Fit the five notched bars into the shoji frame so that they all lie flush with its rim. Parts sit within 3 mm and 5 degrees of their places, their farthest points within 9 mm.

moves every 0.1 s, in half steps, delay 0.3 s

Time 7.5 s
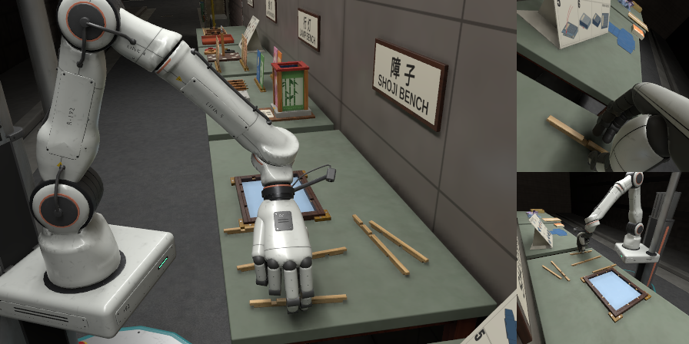C525 R512657431502600501503501400024t521544677i533590678m509589678r486557594l470555585e429524457

hold
Rm501501501
Rt500503500i500497500m501498500
R497514500t500505500i500496500m500496500
Ri500495500m500496500
Rt501506500i500495500m500496500
Rt501506500i500495500m500496501
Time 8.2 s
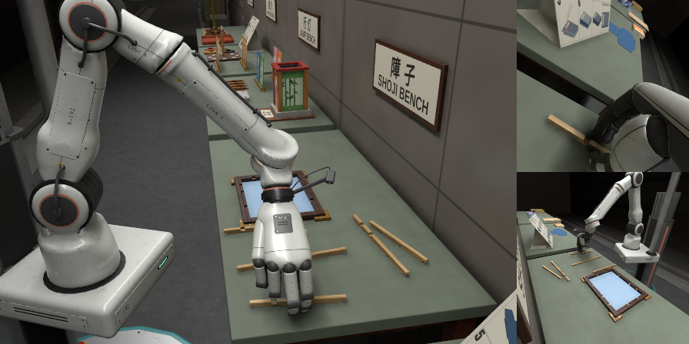C525 R512657431503600502503501400022t521544677i533588678m509587678r486557594l470555585e429524457

Rt501507499i500494499m500496500
Rt501508499i500494500m500495500
R497516497t501508499i500495500m500495500
Rt501508499i500495500m500495500
Rt501509499i500494500m500495500
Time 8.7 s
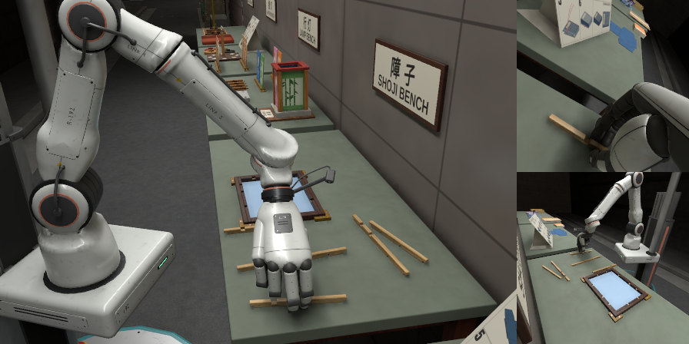C525 R512657431503600503503502400012t520547677i534580678m509580678r486557594l470555585e428524457

Rt501506499i500499500m500499500
Rt502511497i499498499m499498499r500500498l500500498
R494512497t502516495i499497497m499497497r500500496l500500496
R494490497t503518494i499495497m499495497r500500496l501500496
R496464498t502517495i499495498r500500496l501501496
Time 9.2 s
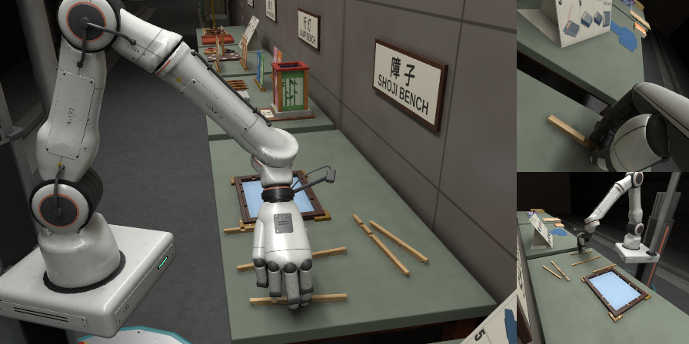C525 R512657431503600503503503400007t520547678i534576678m509576678r486557594l470555585e428524457

R500440514i498493498m500493497r500500496l501501496
R497440532497498500500t502514496i498492498r500500496
R495458562r500501496l500501497
R494478590499498501500r500501496l500501497
R493492613499496501500
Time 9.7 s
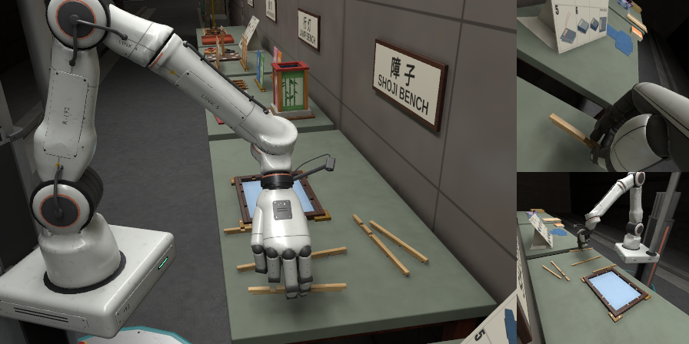C525 R511648434503600501504501400005t521551677i533577678m509577678r486557587l470557578e422522457

R491498626r499501496l500501497
R490502630500496500500
R490502630500496500500
R491502631501496501500r500502499l500501499
R491500634501496501500
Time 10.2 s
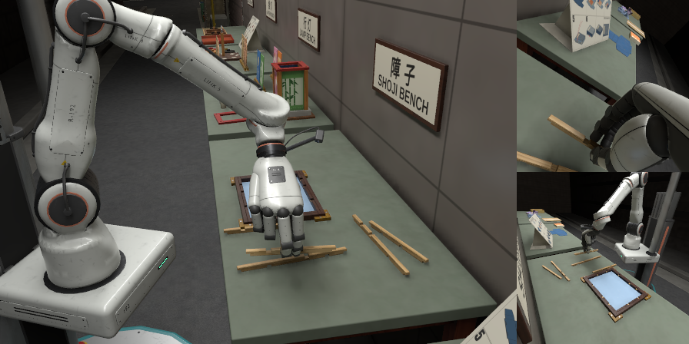C525 R510645464503600498506498400005t521550677i534577678m509577678r486558581l469558573e424523465

R490500630501496501500
R488502631503496500500r500502499
R490502630503496500500
R490502630501494501500
R491506626
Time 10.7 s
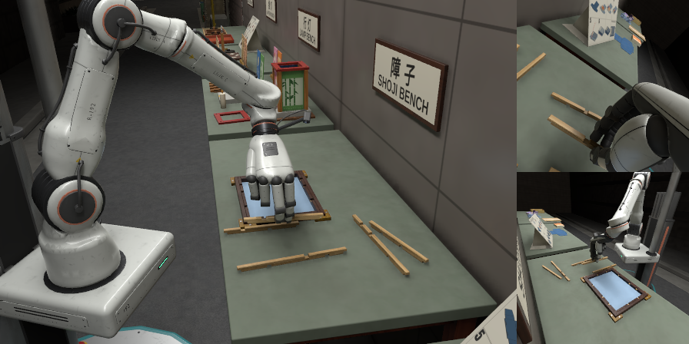C525 R508645499503600496509496401005t521550677i534577678m509577678r486560580l469559572e430529479

R492514612503496500500
R493520586503496500500
R494522558
R498518530
R500514511
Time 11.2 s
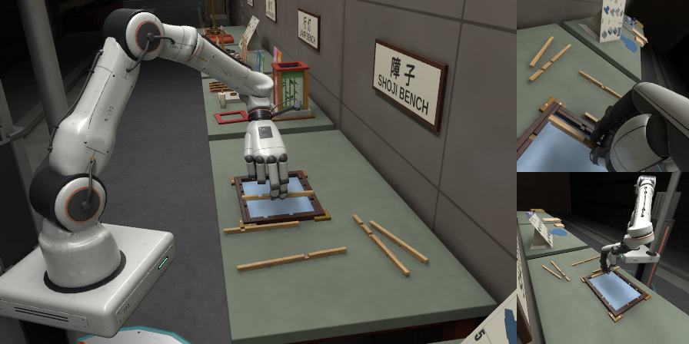C525 R507647529503600495513494401005t521550677i534577678m509576678r486561579l469559572e435538496

hold
hold
hold
hold
R500500497
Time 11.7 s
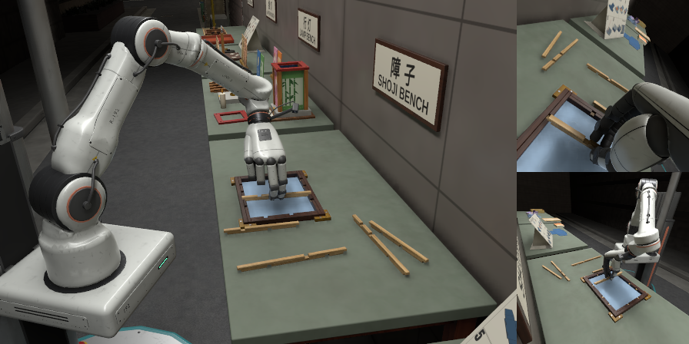C525 R506651533502600496513496401005t521550677i534577678m509577678r486561579l469559572e436541499

R502500493
R503502492500500497500
R505502490502498496500
R502504490
R502506490
R503508494
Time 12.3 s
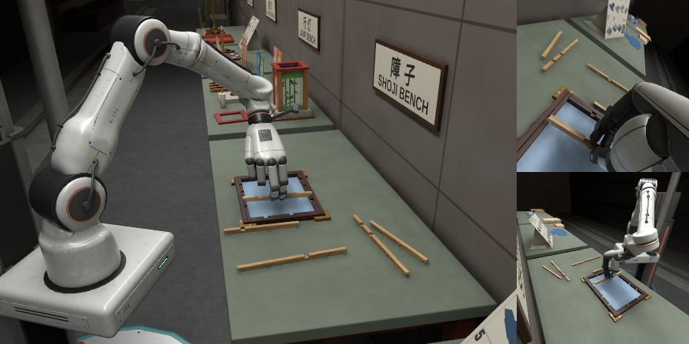C525 R507651532504600496513496401005t521550677i534577678m509576678r486561579l469559572e436540498

R502508496t501514496
R500510497
R499510499
R499510499501500499500
R499498499500500500500
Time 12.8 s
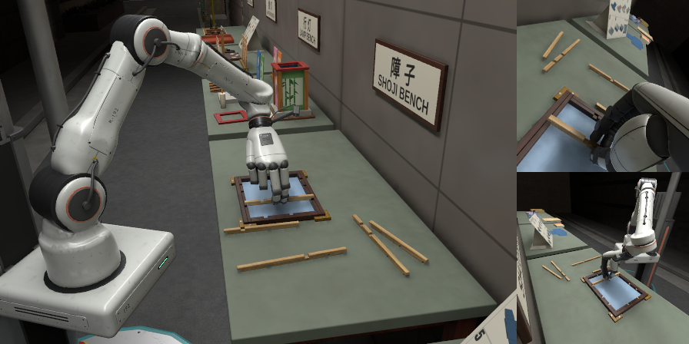C525 R508653531504600497514496401005t520550677i533576678m509576678r486561579l469559572e437540498

hold
hold
hold
hold
hold
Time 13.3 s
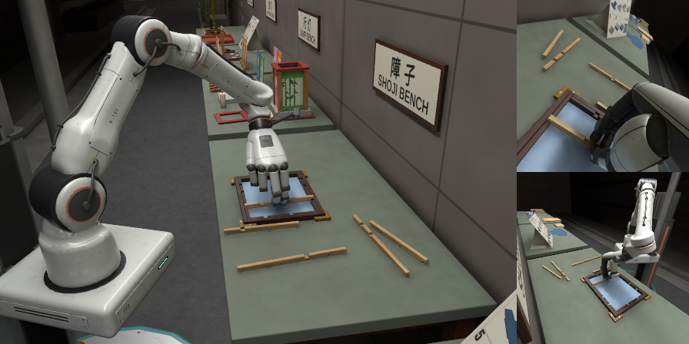C525 R508654531504600497514496401005t520550677i533576678m509576678r486561579l469559572e437540498

R499498499501500499500t502512497i499494498m499494497
Rt501505499i500498499m500497499
Rt500499500i500501500m500501500
R499494499
R499482499t500499500i500502500m500502500
R500472500t500498500i500502500m500502500
R506470503t500496500i500506500m500506500r500499502l500499502
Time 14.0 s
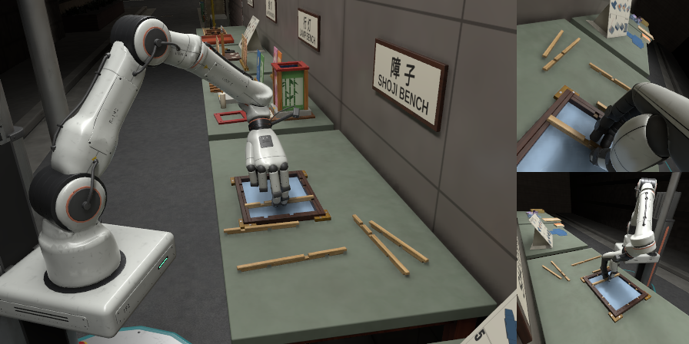C525 R508654531505600497514496401008t520548677i534578678m509578678r486561579l469559572e437540498

R514472509503500500500t501495500i500509500m500509500l500500504
R528482518508500500500t501498499i500508500r500497508l501497507
R542494524513500502500r500498505l501499504
R543502526513500502500r500496506l501498506
R536504521511500500500r500497505l501498504
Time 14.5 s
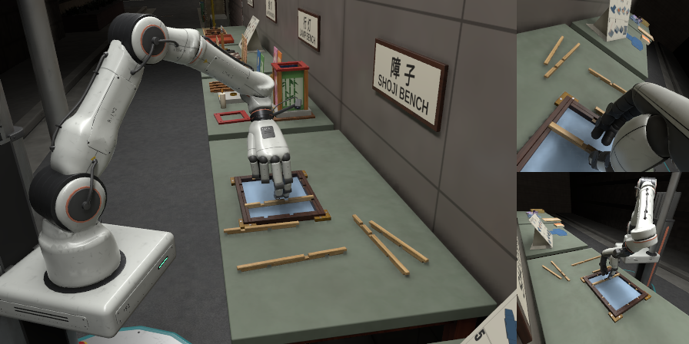C525 R511647533505600500514499401021t521544677i534587678m509587678r486559583l469558577e437539497

R518514511l501498504
R507526502r500500503l501500502
R500530497501500499500r500501502l500500502
R497524494
R497520497r500501502
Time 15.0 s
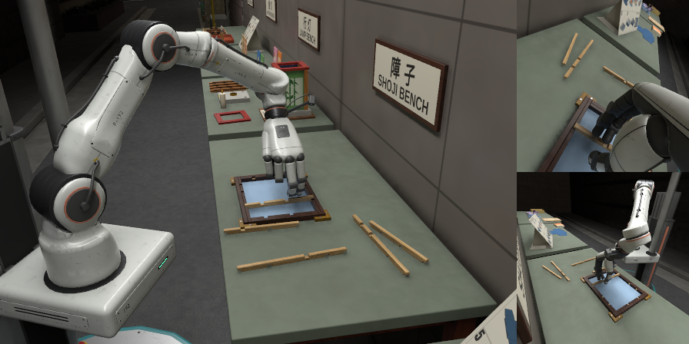C525 R519651538504600507514506401022t521545676i534588678m509588678r486555591l470555583e442543499

Rm500503502
Ri501503501m500504502
Ri501503501m500504502
R496512498i501504501
R496500498m500505503
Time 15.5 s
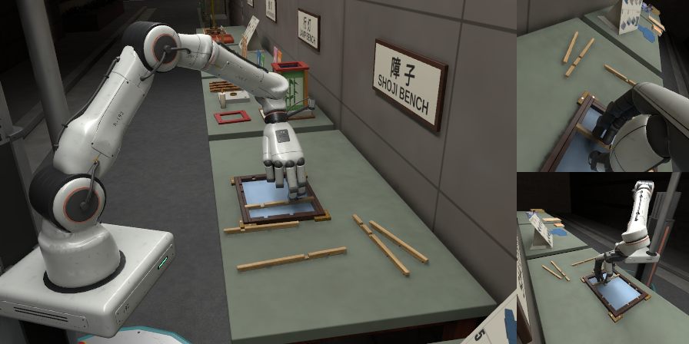C525 R519652537504600506513506401020t521544676i533586677m509586676r486557594l469555585e442544499

R494488497
R490484493
R485488490500500500500i500499500m501500500
R471494483497500503500m500498499
R460498477496500504500i499498500
R458496476496500504500
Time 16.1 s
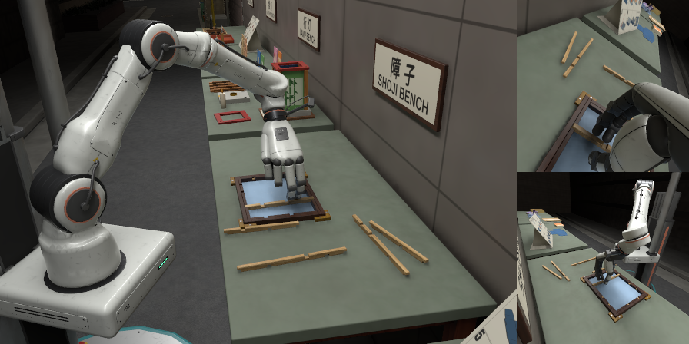C525 R517650536504600507514506401024t521544676i534590678m509591679r486557594l469555585e440542497

R464498479494500503500
R476508486
R489516494
R494520497
R499520499
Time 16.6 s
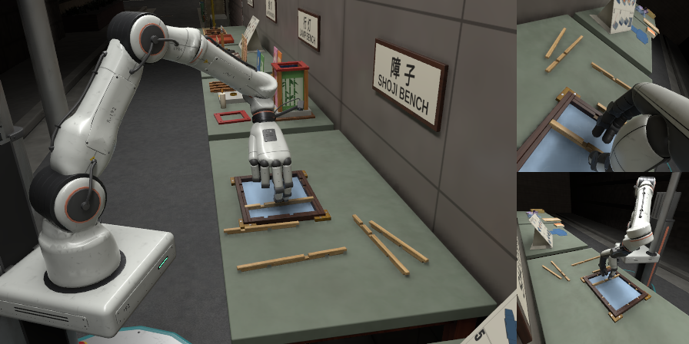C525 R508650531501600503514503401022t521544676i533588678m509589678r486557594l469555585e436538495

hold
hold
R499498499
hold
R499498499t500502501i500496500m500496500
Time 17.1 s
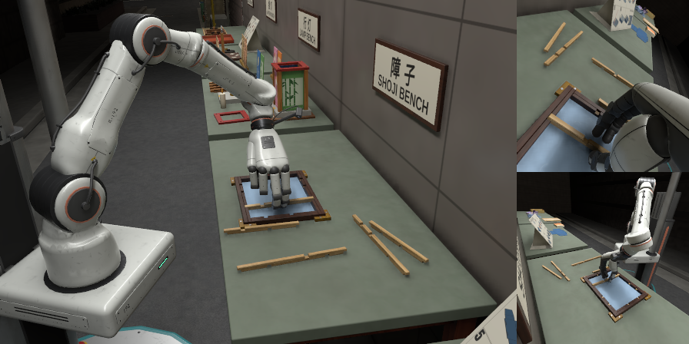C525 R508654531501600503513503401022t521544676i533588678m509589678r486557594l469555585e437539496

Rt500504501i500494500m500494500
Rt500505500i500494500m500494500
Rt500507499i500494499m500494499
Rt500506500i500494500m500494500
Rt500505500i500495500m500494500
Rt500502500m500495500
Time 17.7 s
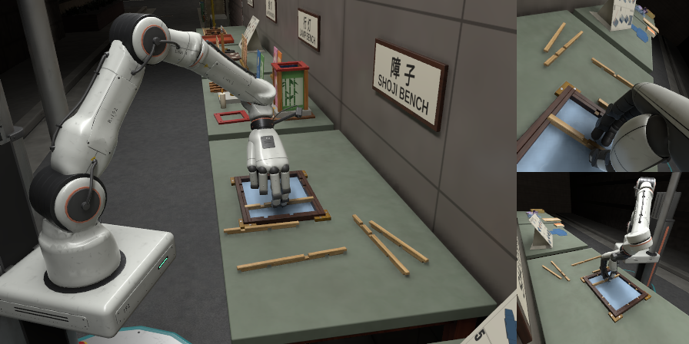C525 R508654531501600503514503401010t521550677i533581678m509582678r486557594l469555585e437539496

Rt501503499i500498499m500498499
Rt501507497i499497498m500498497r499501497l501501497
Rm500498498r500500496l501501496
Rt500508498i499495499m500496499r500500496
Rt500506499r500501496l500501497
Rl500501497
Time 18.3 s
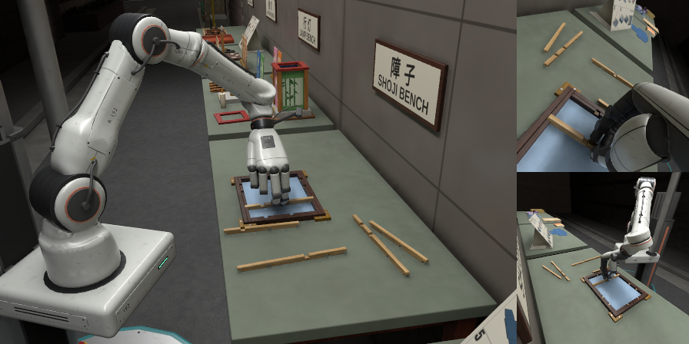C525 R508654531501600503514503401002t521554676i533577678m509577677r486557591l470556582e437539496

Rr500501497
hold
hold
R499496499499500501500
R500494500496500501500
R500494500493500501500
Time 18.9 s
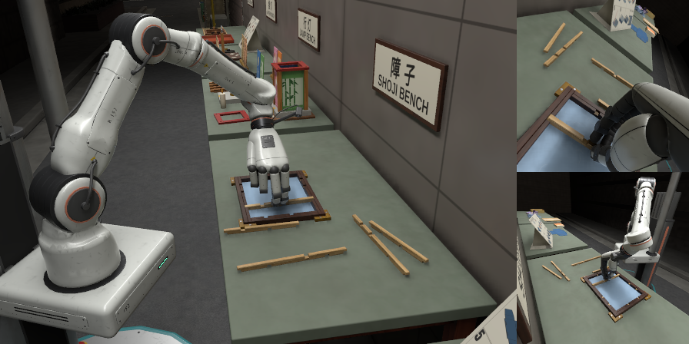C525 R508654531501600503513503401001t521554677i534576678m509577678r486558586l470557578e437539496

R499500501491502503500t501504499i500498499m500498499
R499504501493502501500t501505499m499497499r499501499l500500499
R499510499t501503499m500498499r499501498
R499510499t501503499r500501499
R499498499t501504499l501500499
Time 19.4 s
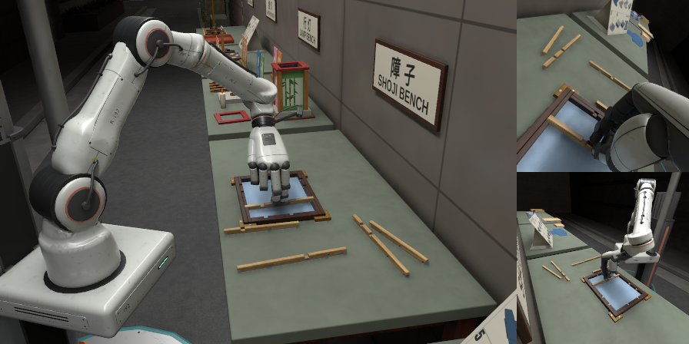C525 R508653531499600497513497401000t521559676i533573677m509575678r486558586l469557578e438541499

Rt501505499i499497500m499497499r500501499
Rt501506498i499497499m499496498r499501498l501501498
Rt500502499i500498499m500498499l500501499
Ri500499499m500498499r500500501
Rl501499501
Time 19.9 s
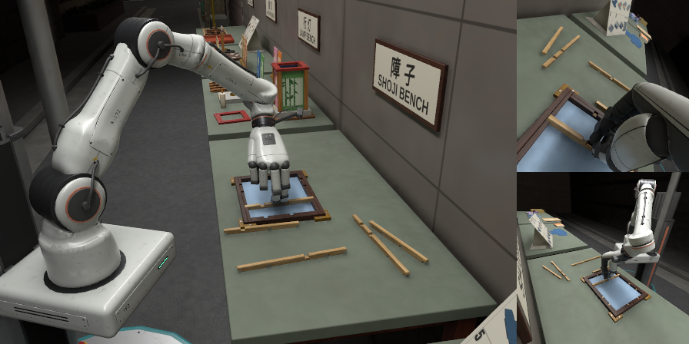C525 R508653531500600497513497401000t521559676i533573678m509575678r486559584l470558576e438541499

R500498497l501499502
R500494497
R500492497500500503500
R500494497498500504500t501504499i499498499m500498499l501500500
R500500497t501505499r500500499l500500499
R500506497t501506498i499497499m500497499r500500498l500501498
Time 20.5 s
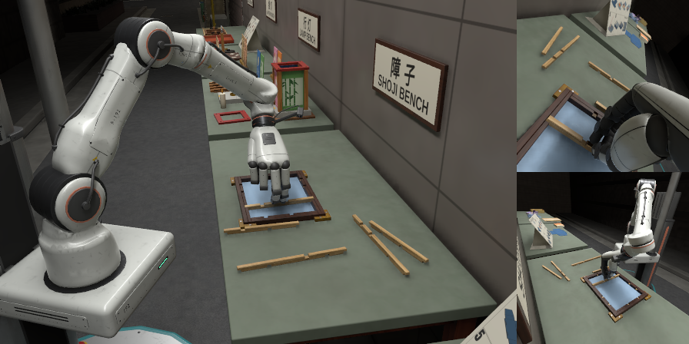C525 R508652531499600497513497401000t521559675i533573677m509574677r486559585l469557577e438541498

R499510499t501507498r500501497l500501498
Ri499496499m499496499r499501497l501501498
R499498499t501508498i499495499m499496498r499501497l501501498
Rt501508497l500501498
Ri499495498m500496498r500501498
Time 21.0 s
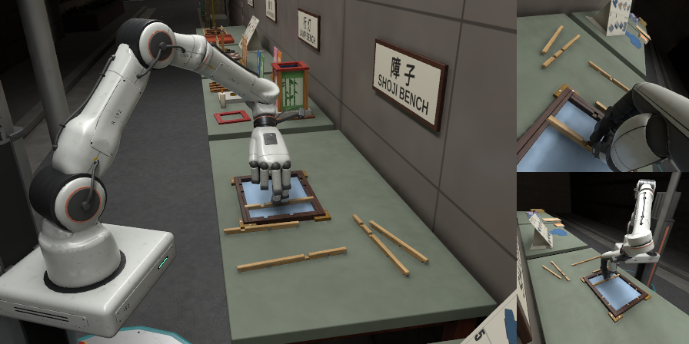C525 R508653531498600496513496401000t521561675i533574677m509574677r486560582l469558575e439542499

Ri499495498m500496498l500500499
Rr500501499
hold
R500498497t501507497i499496498m500497498
R503494497t501501499i500502500m500502500r500499502l500499502
R511490500t500491501i502511502m500510501r501497509l501497508
R530490505t500486501i503517502m500513501r501497512l502496508
R546492509499500499500i500511500m500511501r500498509l501498508
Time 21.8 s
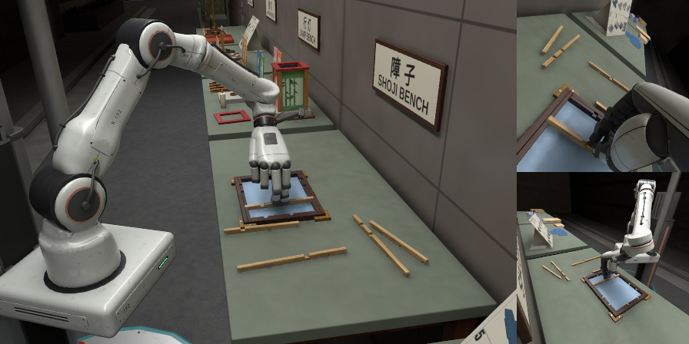C525 R508653531498600496513496401000t521560675i533573677m509573677r486561580l468559573e439542499

R556496510497500497500t500493501r500498504l501500505
R553500510499498496500t500498501r499500502
R541506506499498496500
R525510504
R510516502
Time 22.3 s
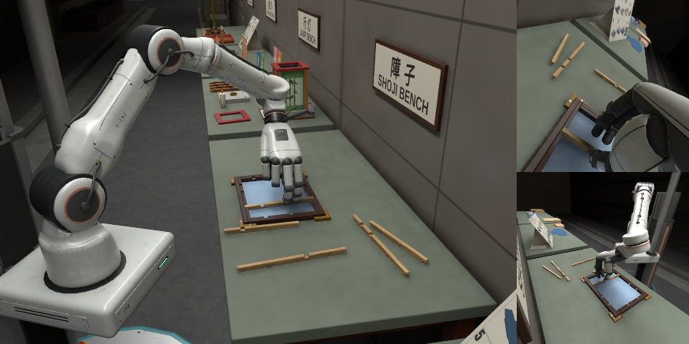C525 R519651533498600494513495401020t521546676i534587678m509587678r486557593l470555584e445548502

R501518499
R499516499
R499510499
hold
hold
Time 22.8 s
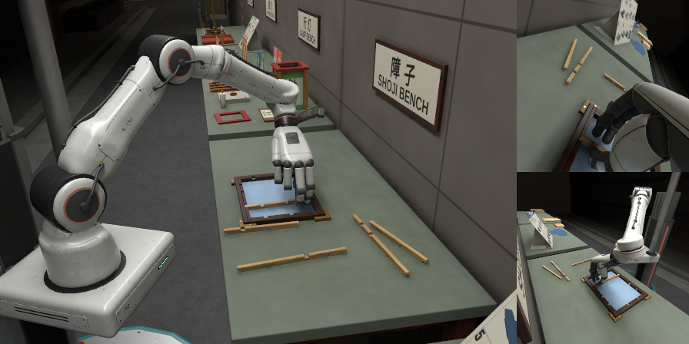C525 R524655533500600494514494401020t521546677i534587678m509587678r486557593l470556585e448552504

R499498499t500504500i500496500m500496500
R499496499t500505500i500495500m500495500
Rt500506500i500495500m500495500
R497496500t500505500i500495500m500495500
Rt501500500i500495500m500495500
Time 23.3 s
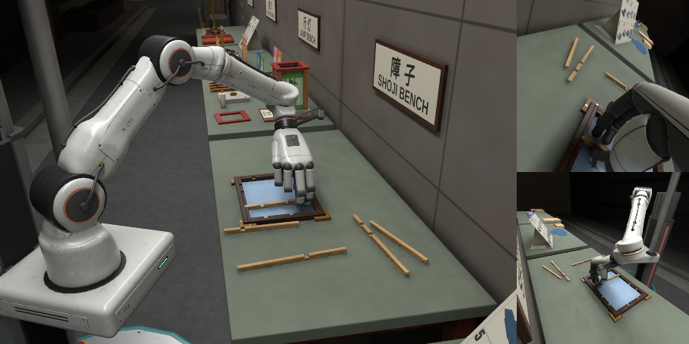C525 R524656534500600494513494401014t521549677i534584678m509584678r486557593l470556585e448552504

Ri500495500m500495500
Rt500505499i499499500m500498499
R499498499t500512497i499498499m500497498r500500498l500500498
R499498499497500500500t501517495i498495498m500495497r500500496l501500496
R499498499493500498500t501517494i499493497m500493496r500500496
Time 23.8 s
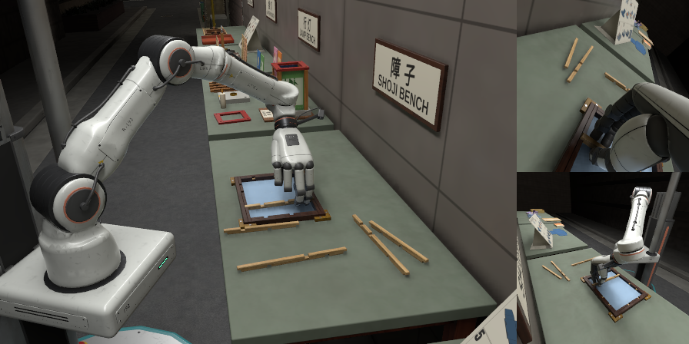C525 R524655534500600494513494401008t522550677i534579679m509579679r486557593l470556585e448552504

R499498499490500498500i499492497m499492496r500500496l501501496
R499500499490500498500t501516495r500501496l501501496
R499500499493500498500r500501496
R499502499496500498500m500493497r500501496l500501497
hold
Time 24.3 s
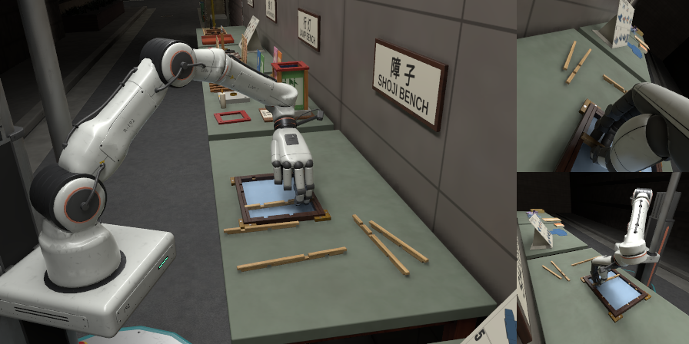C525 R524655534501599488513488402005t521552677i534578678m508579678r486557587l470557579e448554506

Rr500501496l500501497
hold
Rr499501497l500501497
R499500496
Rr499502499
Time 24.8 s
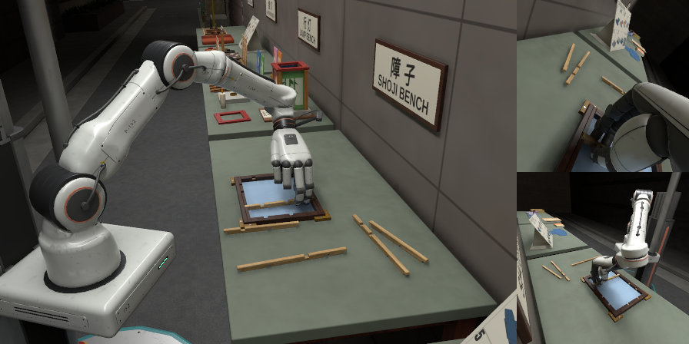C525 R524656534501599486513486402005t521552677i534579678m509579678r486558582l469558574e448555507

R500498494
hold
hold
hold
R500500494
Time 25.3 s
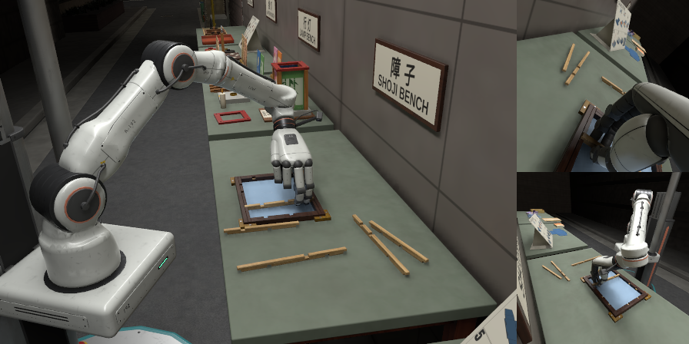C525 R524655533501599486513486402005t521552677i534578678m509578678r485560580l469559572e448555507

hold
R499502496
hold
R500504497
hold
hold
R499502499
R499500499
hold
R499498499
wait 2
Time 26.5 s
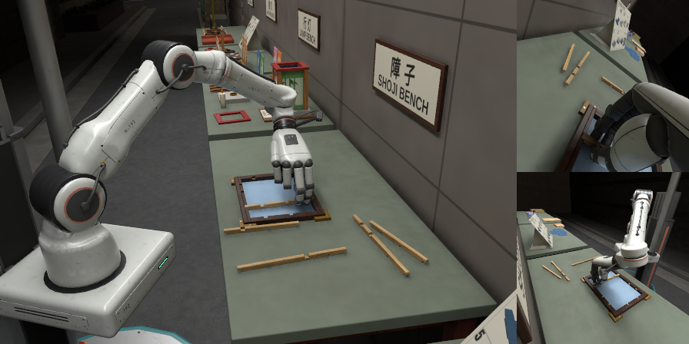C525 R524655533501599486513486402006t521552677i534579678m509579678r485560580l469559572e448555507

R499500499t501509498i499497499m500497499
Rt501500500i500499500m500499500
Rt500499500i500501500m500501500
R499496499t500498500i500501500m500502500
R499486499t500498500i500502500
R499474499t500498500i500503500m500503500
R494470503506500500500t500494500i500507500m500507500r500499502l501498503
R487474507513500499500t500495500r500498509l501496505
R476484512526500498500t500497500l501498507
R468496516534500498500i500502500r500499504
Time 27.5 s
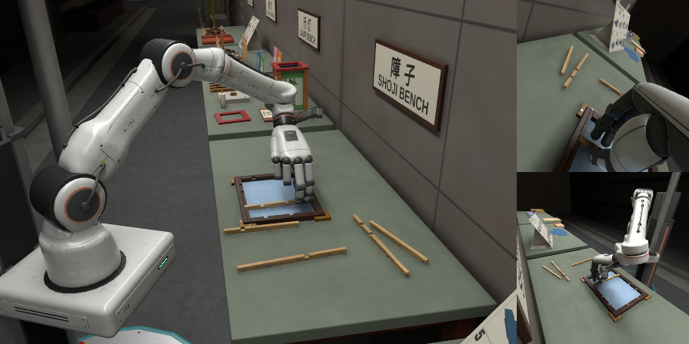C525 R524651534501599488513488402015t521547677i534584678m509584678r485560581l469558573e447553505

R477508511524500499500r500500503l501500502
R490518504r500500503l500500502
R499522499r500500503l500500502
R499522496m500501500r500500503l501500502
R499516496l501500502
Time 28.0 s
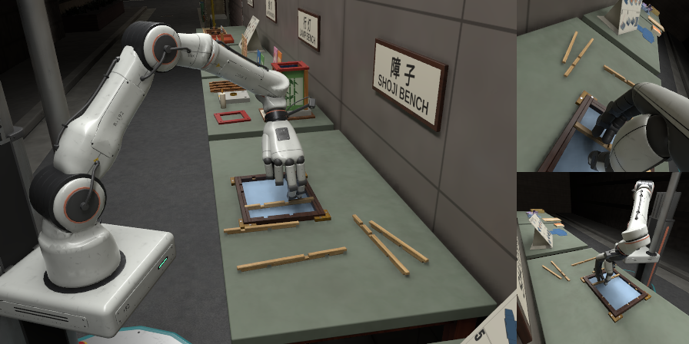C525 R519652538503600507513506401022t521544677i534588678m509587678r486558590l469556581e442544499

Ri500502501r500499502l501500502
R499514499501500501500m500504501l500500502
Ri500503501
R496516498m500504502
R497520497i500504501m500504502
R497522497
R497524494i501505502m500505503
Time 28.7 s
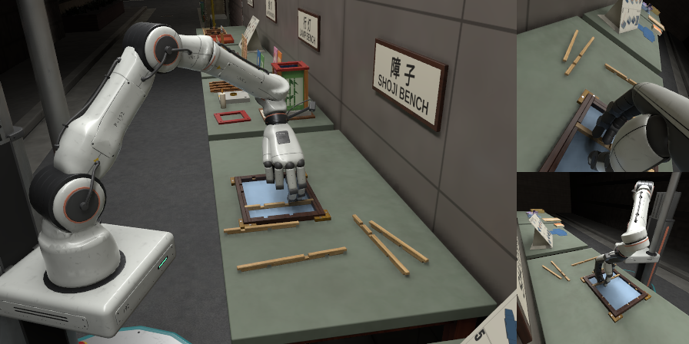C525 R519653537504600506513506401020t521544677i533586677m509586676r486557594l469556585e442544499

R497524494
Ri501507503m501507504
R496524496i502508503m501508504
Ri502509503m501509504
Rm501509504
R497520497t500503499i501506502m500506503
R497498497t500507498i500502501m500502501r500500499l501500499
R497474494t501509498i500500501m500500501r500500496l501501496
R503462489503494500500i500498499m500498499r500500496
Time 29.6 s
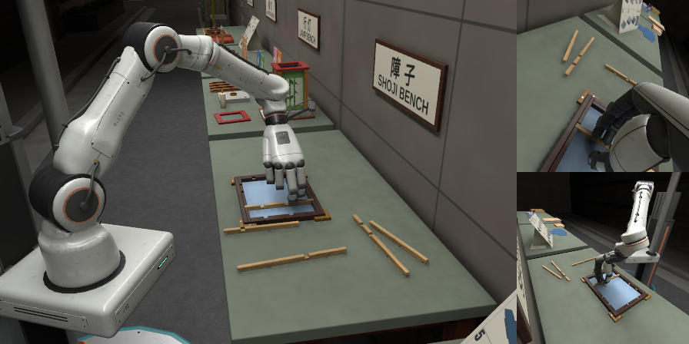C525 R519653537504600506513506401019t521545677i533585677m509585677r486557594l469556585e442544499

R512462483501488499500t500496501i501500500m500499500r500500502l500499502
R525478468500476500500r500500503l500500503
R536488453499464501500i500501501m500501501l500500502
R547494439499454501500l500500501
R552496435499448499500
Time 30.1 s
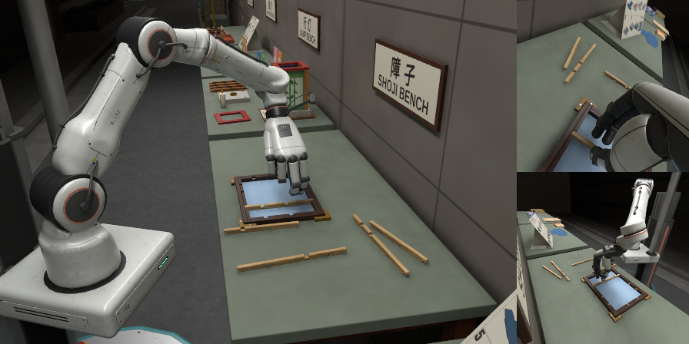C525 R522646533502600507523507403016t522548676i534586678m509586677r486557593l470556584e440540494

R555496430499446499500
R553496431499446499500l501500500
R555498430499446499500
R553498431497446497500
R553496431497446497500
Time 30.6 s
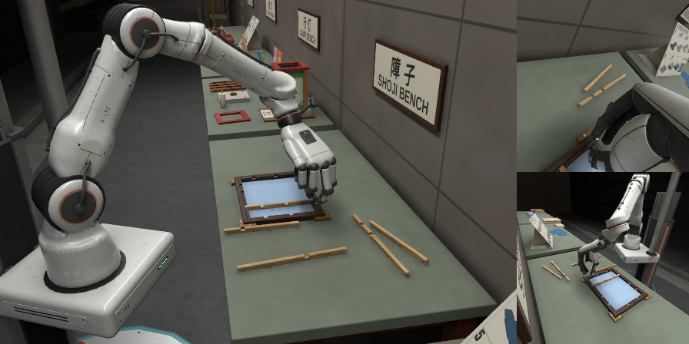C525 R535646516498600506565506424018t521547676i534586678m509586678r486557593l469556585e437532481

R553496431500446497500
R555498430500446497500
R552498432500448497500
R544498442500456497500
R536498453502466496500
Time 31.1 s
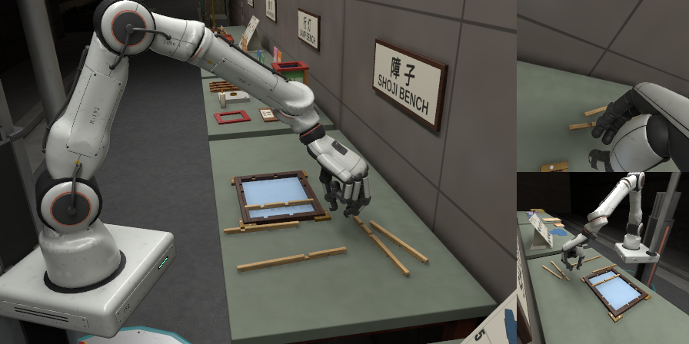C525 R549646498495600503594506466018t521547676i534586678m509586678r486557593l470556584e437529470

R531498457502470496500
R528500460500470497500
R527500461500472497500
R527502464500474497500
R527504464501474499500
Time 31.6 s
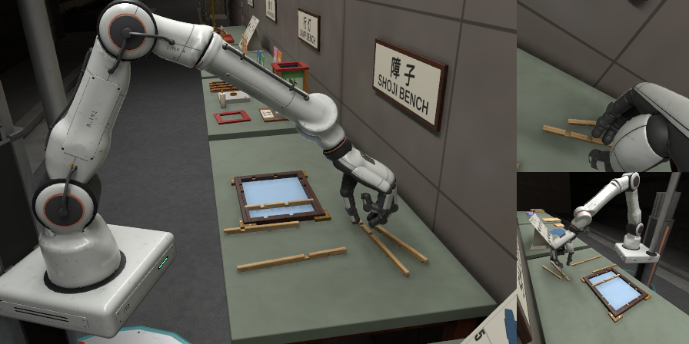C525 R559646485496600501600504500018t521547676i534586678m509586678r486557593l470556584e441530463

R524508467501474499500
R519514471500478497500
R511512482500488497500
R502508493501496499500
R499502499
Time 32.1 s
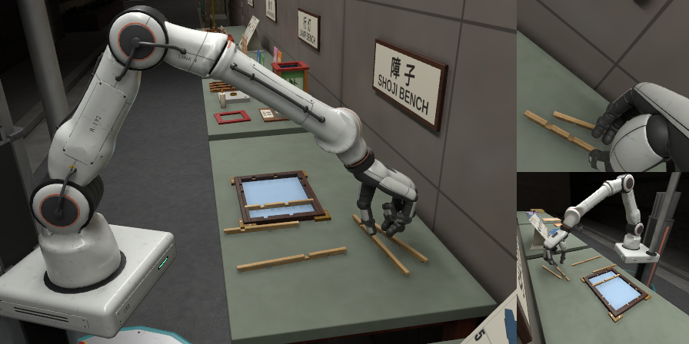C525 R566648476497600500597503523018t521547676i534586678m509586678r486557593l470556584e448534458

hold
hold
hold
R496506498501500499500
R496512498
R497516497501500499500
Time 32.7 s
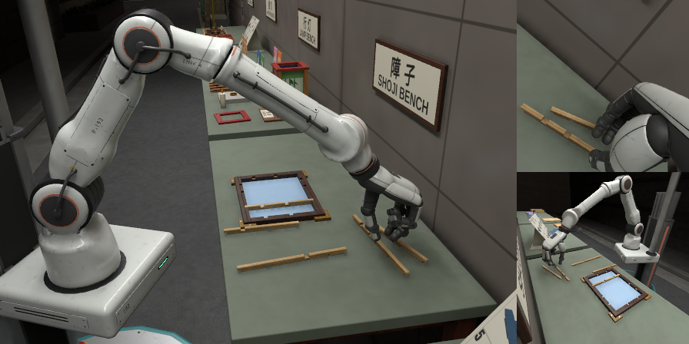C525 R567650475497600500597503525018t521547676i534586678m509586678r486557593l470556584e449534457

R499514499500500497500
R497518497
R497520500
R497522500
R497518500
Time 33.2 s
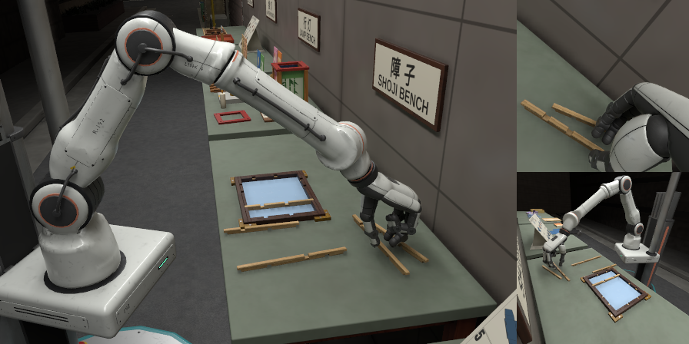C525 R567654475499600501597501525018t521547676i534586678m509586678r486557593l470556584e450535457

R497512497i500501500
hold
hold
R496510498i500502500
Rt500502500i500499500m500498500
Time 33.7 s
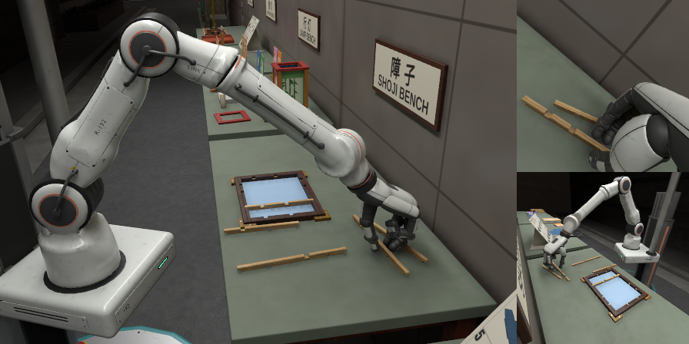C525 R567657475499600501597501525017t522547676i533585678m509586678r486557593l470556584e452536457

R496512498t500504500i500497500m500496500
hold
Rt499505500i500496500m500496500
Rt499506500i500496500m500496500
Ri500496500m500496500
Rt499507499i500496500m500495500
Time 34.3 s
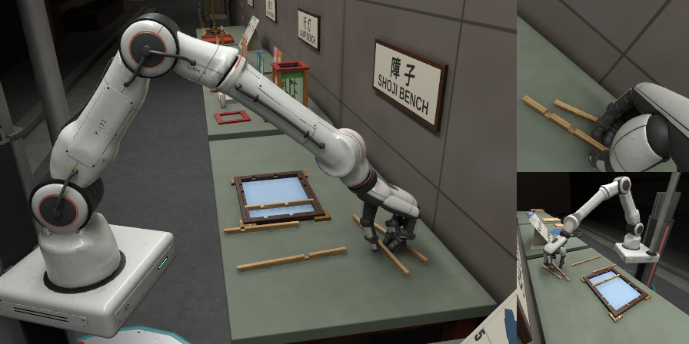C525 R567657475499600501597501525013t522548677i533582678m509582678r486557593l470556584e452536457

Rt499503499i500495500m500495500
Rt499506498i500500499m500500499
Rt500511497i499499499m500499499r500501498l500500498
R497510500t500516496i499497499m500497498r500500496l501500496
R497490500t500517495i499495498r500500496
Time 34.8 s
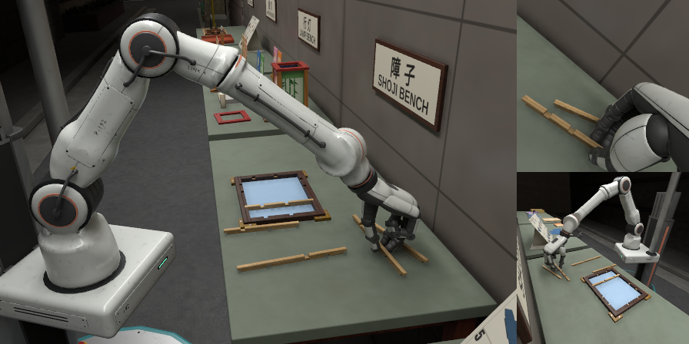C525 R567657475498600501597501525007t522549678i534577678m509576678r486557593l470556584e452536457

R499466501i499494498m499494497r500500496l501501496
R490444510t501514496r500500496l501501496
R479438522501502499500r500501496
R460456542r500501496l500501497
R444476563500504500500r500501496l500501497
